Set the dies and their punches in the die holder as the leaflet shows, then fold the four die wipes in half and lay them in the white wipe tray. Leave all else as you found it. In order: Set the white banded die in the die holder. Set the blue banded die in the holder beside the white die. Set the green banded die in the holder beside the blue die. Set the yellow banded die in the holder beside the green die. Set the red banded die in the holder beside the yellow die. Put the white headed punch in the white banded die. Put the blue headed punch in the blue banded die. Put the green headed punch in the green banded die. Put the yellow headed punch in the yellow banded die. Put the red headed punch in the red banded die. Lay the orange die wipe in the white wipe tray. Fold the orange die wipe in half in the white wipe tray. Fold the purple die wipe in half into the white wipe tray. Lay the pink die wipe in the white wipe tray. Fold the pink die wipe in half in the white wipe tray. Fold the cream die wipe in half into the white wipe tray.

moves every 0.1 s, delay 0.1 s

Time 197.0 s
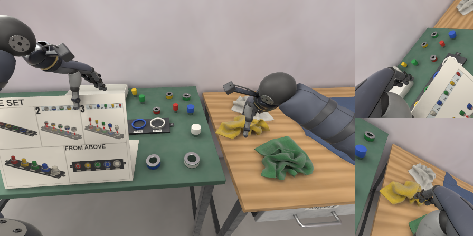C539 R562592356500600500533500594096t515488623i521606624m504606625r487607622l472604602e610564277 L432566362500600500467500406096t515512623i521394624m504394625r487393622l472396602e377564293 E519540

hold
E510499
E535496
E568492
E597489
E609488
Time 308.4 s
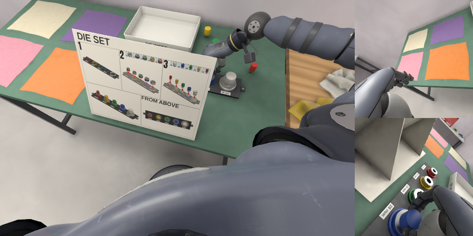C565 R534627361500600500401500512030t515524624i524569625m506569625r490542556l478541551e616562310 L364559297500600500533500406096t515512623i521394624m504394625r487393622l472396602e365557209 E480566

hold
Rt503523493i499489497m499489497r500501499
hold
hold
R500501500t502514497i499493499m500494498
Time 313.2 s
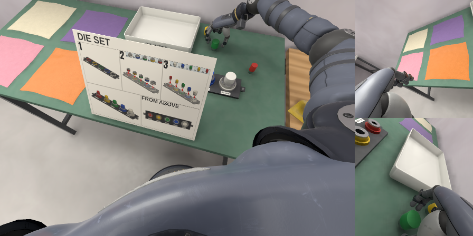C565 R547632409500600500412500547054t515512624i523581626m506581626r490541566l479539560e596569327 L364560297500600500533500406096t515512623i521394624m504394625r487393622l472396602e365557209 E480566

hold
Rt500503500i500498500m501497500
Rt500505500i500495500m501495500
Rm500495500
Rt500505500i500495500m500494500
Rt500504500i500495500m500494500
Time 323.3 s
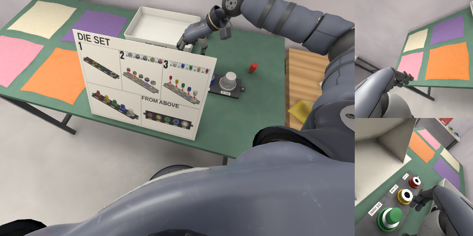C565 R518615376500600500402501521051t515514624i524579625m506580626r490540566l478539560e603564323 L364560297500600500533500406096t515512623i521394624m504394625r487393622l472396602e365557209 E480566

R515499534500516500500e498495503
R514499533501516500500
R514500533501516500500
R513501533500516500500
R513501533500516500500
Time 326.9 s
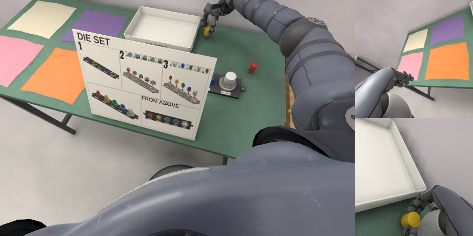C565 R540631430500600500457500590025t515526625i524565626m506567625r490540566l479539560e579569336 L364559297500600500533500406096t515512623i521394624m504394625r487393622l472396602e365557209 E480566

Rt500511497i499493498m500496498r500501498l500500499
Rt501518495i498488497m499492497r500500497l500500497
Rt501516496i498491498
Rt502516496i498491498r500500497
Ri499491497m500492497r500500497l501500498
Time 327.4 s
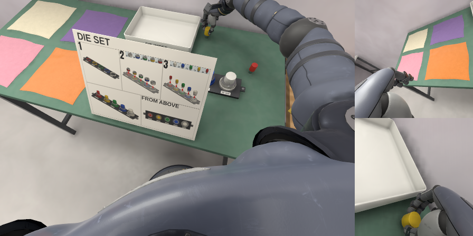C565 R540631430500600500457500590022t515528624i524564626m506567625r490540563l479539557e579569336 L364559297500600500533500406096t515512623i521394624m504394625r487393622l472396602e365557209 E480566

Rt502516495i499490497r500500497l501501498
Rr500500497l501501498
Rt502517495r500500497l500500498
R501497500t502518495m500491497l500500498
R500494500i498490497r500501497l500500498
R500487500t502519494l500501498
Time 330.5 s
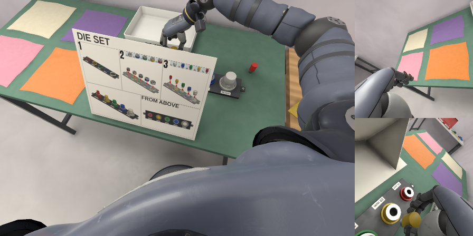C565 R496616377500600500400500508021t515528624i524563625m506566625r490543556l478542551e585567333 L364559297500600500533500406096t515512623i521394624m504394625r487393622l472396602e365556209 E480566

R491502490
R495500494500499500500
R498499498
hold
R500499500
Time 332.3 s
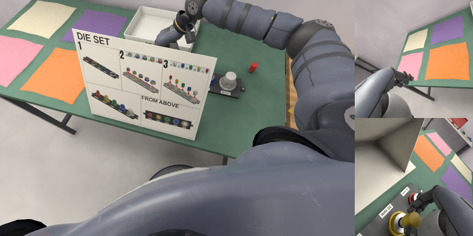C565 R492621372505600501400505504021t515528624i524563625m506566625r490543556l478542551e582569334 L364559297500600500533500406096t515512623i521394624m504394625r487393622l472396602e365557209 E480566

R500505500
R500504500
R500505500
R500505500
R500504499
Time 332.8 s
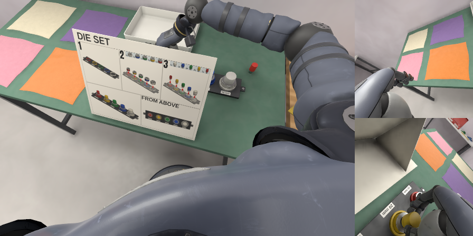C565 R492625372505600500400505504021t515528624i524563625m506566625r490543556l478542551e582571334 L364559297500600500533500406096t515512623i521394624m504394625r487393622l472396602e365557209 E480566

R500504500
R500504500
R500503500
Rm500488495
R501500500
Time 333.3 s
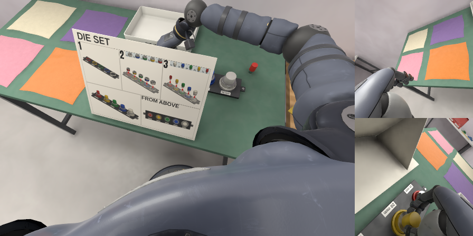C565 R492627373505600501400505504021t515528624i524563625m506566625r490543556l478542551e582571333 L364559297500600500533500406096t515512623i521394624m504394625r487393622l472396602e365557209 E480566

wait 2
R500501500t502516496i499492498m500491497
Rt501505499i500497499m500497499
Rt500499500i500501500m500501500
Rt500498500i499502500m500502500
Rt500497500i499504500m500503500
Rt500496500i500504500m500504500
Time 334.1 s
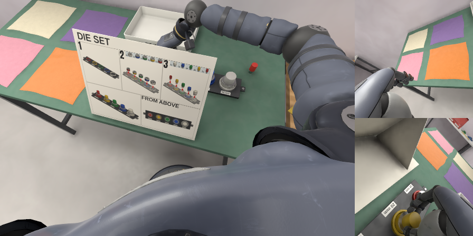C565 R492627373505600501400505504026t515525624i524565625m506568625r490543556l478542551e582572333 L364559297500600500533500406096t515512623i521394624m504394625r487393622l472396602e365557209 E480566

Rt500490500i500513500m500511500r500498504l500498504
Ri500511500m500508500l500499503
Rr500498507l501498506
Rt500498500r500500504l500499503
Rr500500503l500500503
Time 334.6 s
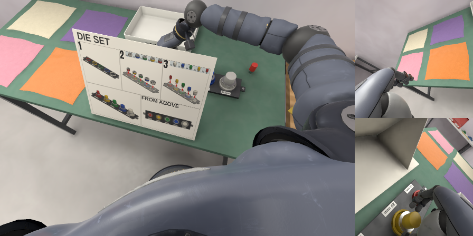C565 R492627373505600501400505504047t515516624i524578625m506577625r490541562l479540556e582572333 L364559297500600500533500406096t515512623i521394624m504394625r487393622l472396602e365557209 E480566

Rr500500502l500500502
Rr500500502
Rr500500502
Rr500500502l501500501
hold
Rr500499501l500500501
hold
R501497500
R501494500
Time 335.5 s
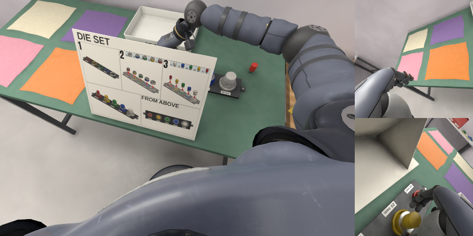C565 R492627373505600501400505504047t515516624i524578625m506577625r490540566l478539559e582571333 L364559297500600500533500406096t515512623i521394624m504394625r487393622l472396602e365557209 E480566

R500489500
R500485499
R503480500
R508477501e507487501
R520482502500501501500e517488496
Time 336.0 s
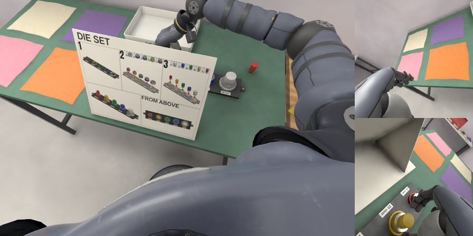C565 R494618373505600501400505504047t515516624i524578625m506577625r490540566l478539559e584567334 L364559297500600500533500406096t515512623i521394624m504394625r487393622l472396602e365557209 E480566

R532489504500502501500
R538495504499502501500
R539498505499502502500
R538499504499502502500
R538498504500502501500
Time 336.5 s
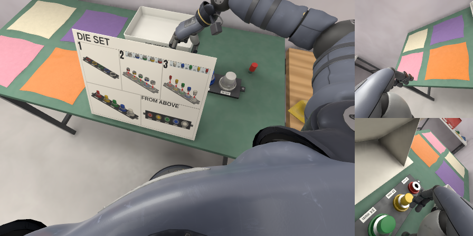C565 R513614375501600500400501508047t515516624i524578625m506577625r490540566l478539559e598565326 L364559297500600500533500406096t515512623i521394624m504394625r487393622l472396602e365557209 E480566

R538499504500502501500
R538499503499503501500
R539500502
R539501500500502500500e521491482
R539501499e520489482
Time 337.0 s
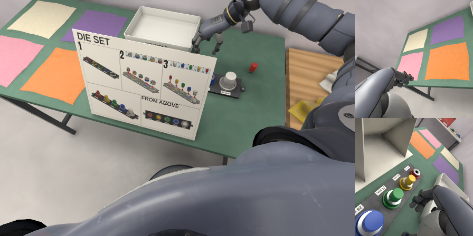C565 R535614376500600500401500513047t515516624i524578625m506577625r490540566l478539559e611561316 L364559297500600500533500406096t515512623i521394624m504394625r487393622l472396602e365557209 E480566

R538501498500501500500
R538502497500502500500
R538501498
R538501498500502500500
R538501498
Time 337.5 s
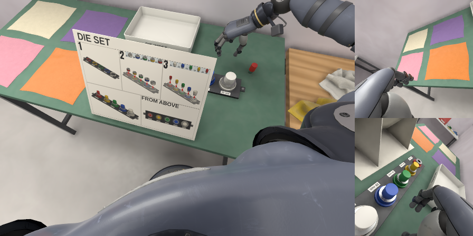C565 R556615374500600500401500516047t515516624i524578625m506577625r490540566l478539559e620557306 L364560297500600500533500406096t515512623i521394624m504394625r487393622l472396602e365557209 E480566

R538501497499502499500
R538501497
R538501498500501500500
R538502498500502500500
R534510498
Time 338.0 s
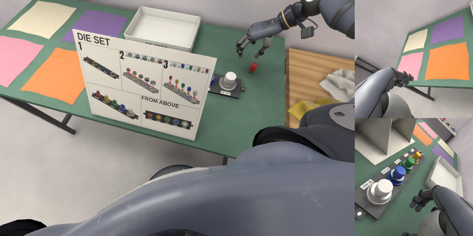C565 R577616373500600500402500519047t515516624i524578625m506577625r490540566l478539559e625552299 L364560297500600500533500406096t515512623i521394624m504394625r487393622l472396602e365557209 E480566

R528518498500501500500
R516524499
R506526500
R501523500
R500518500
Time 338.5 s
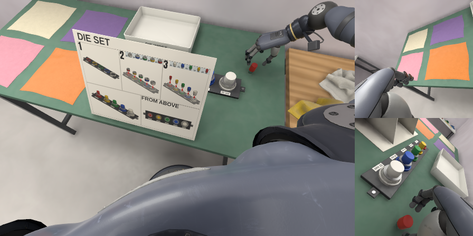C565 R585628372500600500402500520047t515516624i524578625m506577625r490540566l478539559e625554298 L364560297500600500533500406096t515512623i521394624m504394625r487393622l472396602e365557209 E480566

R499511500
R499507499
hold
hold
hold
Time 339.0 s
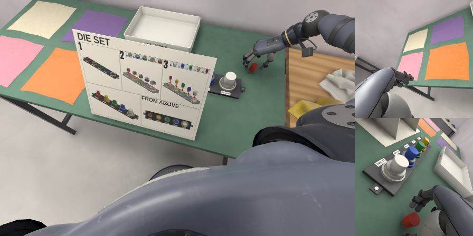C565 R585631372500600500402500520047t515516624i524578625m506577625r490540566l478539559e624555299 L364560297500600500533500406096t515512623i521394624m504394625r487393622l472396602e365557209 E480566

R500500501t500503500i500499500m500499500
R500501502t500508499i500496499m500496499r500500499l501500499
Rt500505500i500495500m500495500r500500501l501500500
Rt500504500i500495500
Rt500503501m500496501r500500501
Rt500503500i500496500m500496500
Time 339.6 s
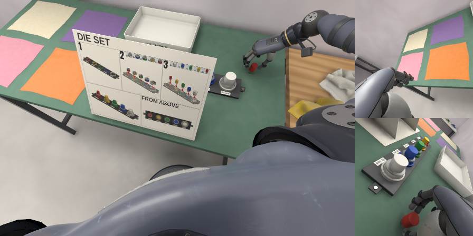C565 R585632373500600500402500520035t515522624i524572625m506572625r490540567l479539559e624556300 L364560297500600500533500406096t515512623i521394624m504394625r487393622l472396602e365557209 E480566

Rt500504500i500496500m500495500
Rt500505500i500496500m500495500
Ri500496500m500495500
Rt500504500i500496500m500495500
Rt500505500i500496500m500495500
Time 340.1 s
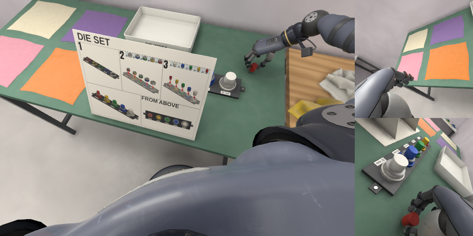C565 R585632373500600500402500520023t515528625i524566625m506565625r490540567l479539559e624555300 L364560297500600500533500406096t515512623i521394624m504394625r487393622l472396602e365557209 E480566

R499500500t499500500i500496500m500498500
Ri500495500m500500499
Rt500500499i500495500
Rt500505499i500499500m500498500
Rt501514497i499497499m500494499r500500498l500500499
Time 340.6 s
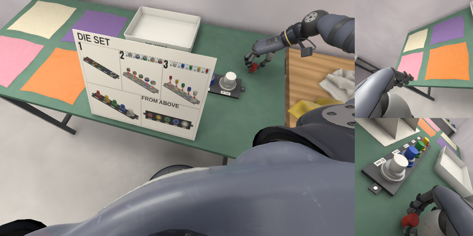C565 R585632373500600500402500520021t515527625i524562626m506564625r490540567l479539559e624556300 L364560297500600500533500406096t515512623i521394624m504394625r487393622l472396602e365557209 E480566

Rt502519495i499494497m500492497r500500497l500500497
hold
Ri499492497m499491496r500500497
Rm499491497r500500497l501500498
Rl501501498
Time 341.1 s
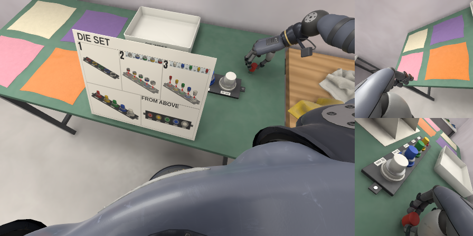C565 R585632373500600500402500520018t515530624i524562625m506563625r490540562l479540556e624556300 L364560297500600500533500406096t515512623i521394624m504394625r487393622l472396602e365557209 E480566

Rr500500497l501501498
Rr500500497l500500498
R500497500
R500494500t501516496r500501497l500500498
R500487500
R500481500
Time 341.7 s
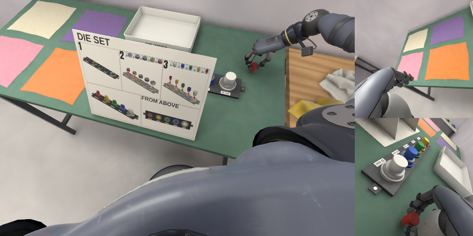C565 R585630372500600500402500520018t515530625i524562625m506563625r491540558l479540553e624555299 L364560297500600500533500406096t515512623i521394624m504394625r487393622l472396602e365557208 E480566

R500474500r499501499l500501499
R498470500t501518494i498492498m500490496
R491470501t501520493i498491497m500489495r499501499
R481474502t502522492i498490497m500488495r500501499l500501499
R471484505500499500500
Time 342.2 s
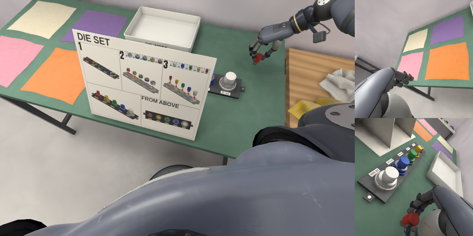C565 R582616373500600500402500520018t515530625i524562625m506563625r490542557l478541551e625551298 L364559297500600500533500406096t515512623i521394624m504394625r487393622l472396602e365557209 E480566

R464494506499498500500r500502499
R462498507500498500500t501521493e489509518
R463499507500498500500e489505517
R463499506e488506517
R462499505500498501500e487510516
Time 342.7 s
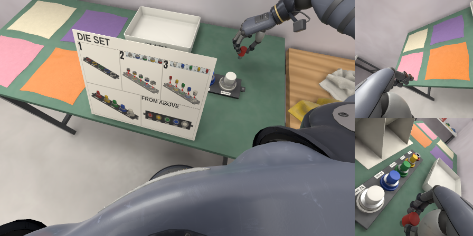C565 R563613377500600499401501516018t515530624i524562625m507563625r490543556l478542551e620555307 L364559297500600500533500406096t515512623i521394624m504394625r487393622l472396602e365556208 E480566

R462499506e485510518
R463499506501498500500
R463499506
R462499506500499500500
R462499506500498500500
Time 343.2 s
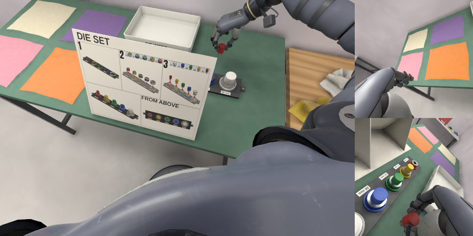C565 R542612380500600500401500513018t515530624i524562625m507563625r490543556l478542551e610560317 L364559297500600500533500406096t515512623i521394624m504394625r487393622l472396602e365556209 E480566

R463499506
R463499506500498500500
R463499506
R463499506500499500500
R463499506501498500500e474501516
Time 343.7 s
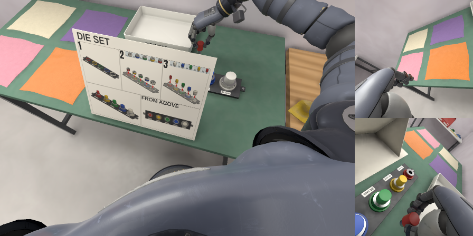C565 R521612384500600499401500510018t515530624i524562625m507563625r490543556l478542551e597564328 L364559297500600500533500406096t515512623i521394624m504394625r487393622l472396602e365556209 E480566

R463499506501498501500
R463498506
R462499505500499500500m499487494
R462499506500498500500
R463499505500498500500
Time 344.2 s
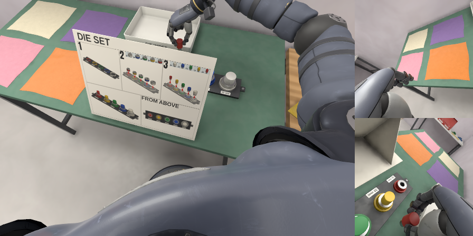C565 R500612388500600499400500507018t515530624i524562625m506563625r490543556l478542551e580566336 L364559297500600500533500406096t515512623i521394624m504394625r487393622l472396602e365556208 E480566

R463500503501498500500
R464502497e473500507
R466504491500499500500e477500505
R471506486500499500500e483502503
R475507482501499501500e490504501
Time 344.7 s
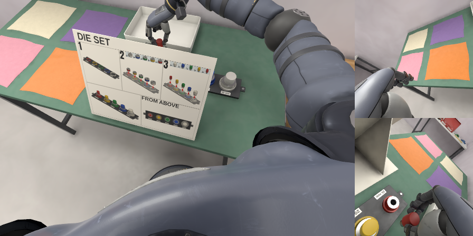C565 R481614387500600499400500504018t515530624i524562625m506563625r490543556l478542551e565566340 L365559297500600500533500406096t515512623i521394624m504394625r487393622l472396602e365556209 E480566

R481506484501499501500
R486504487
R490503491
R494502495
hold
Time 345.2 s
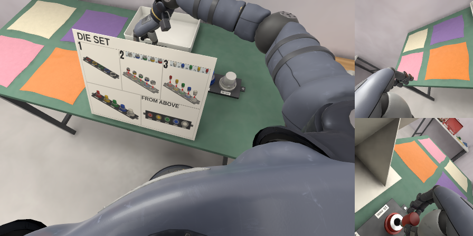C565 R472617380500600500400500503018t515530624i524562625m506563625r490543556l478542551e563568340 L364559297500600500533500406096t515512623i521394624m504394625r487393622l472396602e365556209 E480566

R500499499
R500499499
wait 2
R500500500
R500501500
R500503499
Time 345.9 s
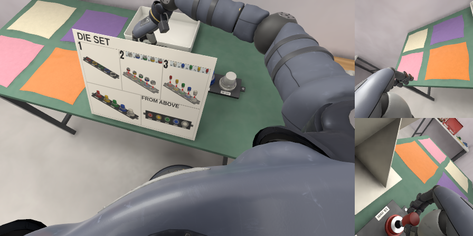C565 R471617379500600500400500503018t515530624i524562625m506563625r490543556l478542551e562568340 L364559297500600500533500406096t515512623i521394624m504394625r487393622l472396602e365556209 E480566

R500504499
R500504499
R500504499
R500505499
R501505499
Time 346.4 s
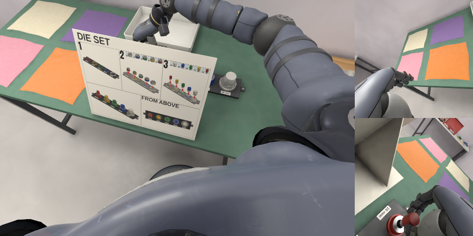C565 R471620379500600500400500503018t515530624i524562625m506563625r490543556l478542551e562570339 L364559297500600500533500406096t515512623i521394624m504394625r487393622l472396602e365556209 E480566

R501505499
R500505499t500520493m500487494
R500505500
R500505500
R500504500
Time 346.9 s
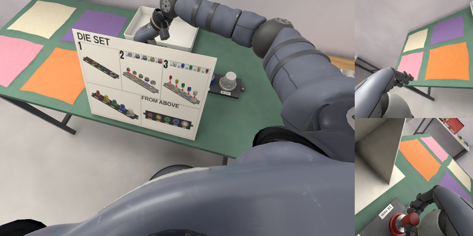C565 R471623379500600500400500503018t515530624i524562625m507563625r490543556l478542551e562571339 L364559297500600500533500406096t515512623i521394624m504394625r487393622l472396602e365556209 E480566

R500504500
R500505500
R500505500
R500505500
R500505499
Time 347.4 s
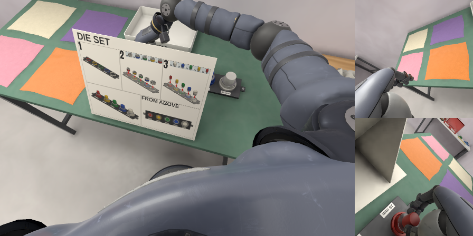C565 R471626379500600500400500503018t514530624i524562625m507563625r490543556l478542551e562573338 L364559297500600500533500406096t515512623i521394624m504394625r487393622l472396602e365556209 E480566

R501503499
R501501500
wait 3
R500501500t501511497i499496499m499493497
Rt500501500i500500501m500499500
Rt500499500i500502500m500502500
Rt500498500i500503500m501503500
Rt500497500i500504500m500504500
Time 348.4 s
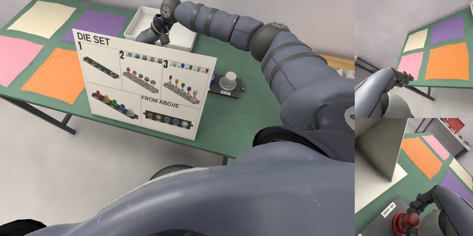C565 R471627379500600500400500503021t514527625i524563626m507565625r490543556l478542551e562573338 L364559297500600500533500406096t515512623i521394624m504394625r487393622l472396602e365556209 E480566

Rt500493500i500508500m500508500r500499502l500499501
Rt500490500i500511500m500510500r500496504l501497503
Rt501492500m500508500r500499505l500499504
Rr500499503l500499503
Rr500500506l500499506
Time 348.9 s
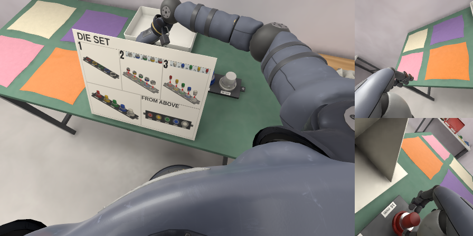C565 R471627379500600500400500503042t515518625i524575625m507575625r490541560l478540554e562573338 L364559297500600500533500406096t515512623i521394624m504394625r487393622l472396602e365556209 E480566

hold
Rr500499505
Rr500500502
hold
hold
R501498500 L500498500
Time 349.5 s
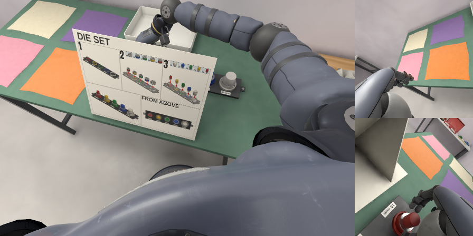C565 R471627379500600500400500503044t515517625i524576625m507576625r490540566l478539559e562573338 L364559297500600500533500406096t515512623i521394624m504394625r487393622l472396602e365556209 E480566

R501491500e500489501 L500491500e500493501
R500482500e499480501 L500482500e500484501
R500476500e499476501 L501476500e500478501
R500476499e500477501 L501475499e499476501
R500478500e500479501 L500478500e500479501
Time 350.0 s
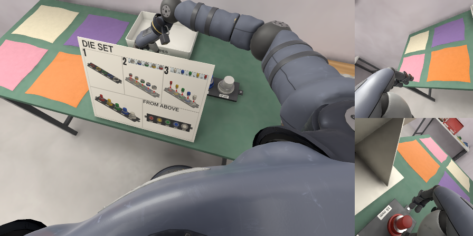C565 R471626379500600500400500503044t515517625i524576625m507576625r490540566l478539559e562572339 L365558297500600500533500406096t515512623i521394624m504394625r487393622l472396602e365556209 E480566

R500481500e499482500 L500481500e500481500
R500486500e499483499 L500486501e501484498
hold
hold
hold
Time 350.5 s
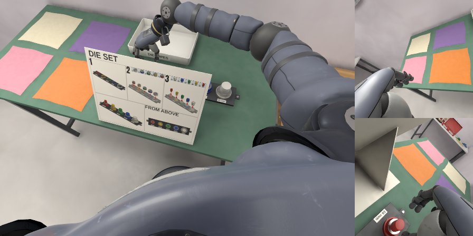C565 R471628379500600500400500503044t515517625i524576625m507576625r490540566l478539559e561573338 L364560297500600500533500406096t515512623i521394624m504394625r487393622l472396602e365557209 E480566

L500499500
hold
hold
Lr500503501
Li501500500m501500500r500525500l501510505
Li502500500m502500500r501555484l504540505
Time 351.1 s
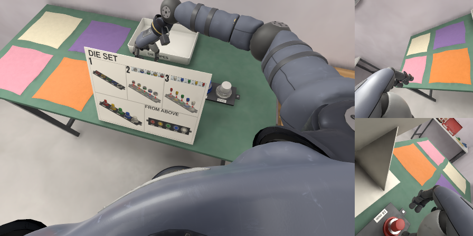C565 R471628379500600500400500503044t515517625i524576625m507576625r490540566l478539559e562573338 L365559297500600500533500406096t515512623i521394624m504394625r487400623l472397603e365557209 E480566

Lr502560458l507562484
Li502500500r502540446l506553457
Ll503527455
Ll500504471
Lr501500495
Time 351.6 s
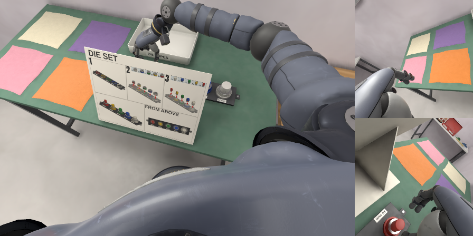C565 R471627379500600500400500503044t515517625i524576625m507576625r490540566l478539559e562573338 L365559297500600500533500406096t515512623i524395624m506394625r490460568l478462563e365557209 E480566

R500499500
R501497500 L501500501
R501492500500501500500 L503501503500501500500t500499500i500502501l501500499
R501486501500503500500 L506502507500502500500t500495501i500504501m500503500r500500499
R502480502500504500500 L508503511500503500500t500496501m500504500r499500500
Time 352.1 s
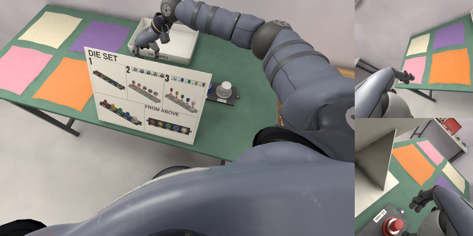C565 R472624379500600500400500505044t515517625i524576625m507576625r490540566l478539559e563571339 L366560299500600500531500405096t515511623i524396625m506394625r490460566l479461560e365558211 E480566

R503473504500506500500 L511504514500504500500t500492502i500506501m500506500
R503466505500508500500 L513505517500504500500t500485503i499510501m500509500r500500498l500499498
R503462504500508499500 L515505519500505500500t500497501i500501500m500501500r500500501l500499500
R503459504500509499500 L516505521500505500500t500490501i500503500m500504500r500500499l500500499
R504458505500509500500e505477504 L516505521501505500500t500504498i500500499r500500501l500500501
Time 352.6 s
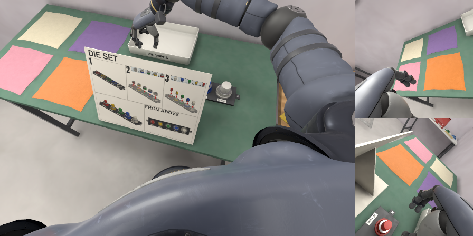C565 R473605381500600500402500520044t515517625i524576625m507576625r490540566l478539559e566562340 L373563308500600500523500403083t515500626i524403626m506401625r490460566l478461559e365563223 E480566

R504459504500509500500e506475503 L517506521501506500500t500502498m500505500
R502459500500510500500 L518507523500506500500t500503498i500503499m501505500r500500501
R499461497500511500500 L518506523500506500500t500497500i500504500m501505500
R497471494499512500500 L517506521500506499500t500494500i500505500m500505500
R496481491500514500500 L515505519500505500500t500491501i500504501
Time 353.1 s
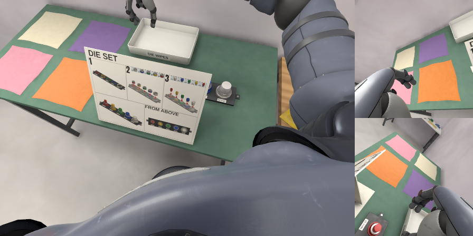C565 R473585381500600500408500539044t515517625i524576625m507576625r490540566l478539559e568551342 L383566320500600500512500401074t515498625i523409625m507409625r490460566l478461559e367568237 E480566

R496487489500515500500 L513505518501505500500t501479499i500510500m500509499r500500497l501500498
R495490489500516500500 L513504516501505500500t500496500i500505500m500505500r500499500l501500500
R494492488500516500500 L513504516500505500500t500500499m500504500r500500501
R493493487500516500500 L512505516500504500500t500497500i500502500m500505500r500500501
R493494486500516500500 L512505516500504500500t500501500m500503500r500500501
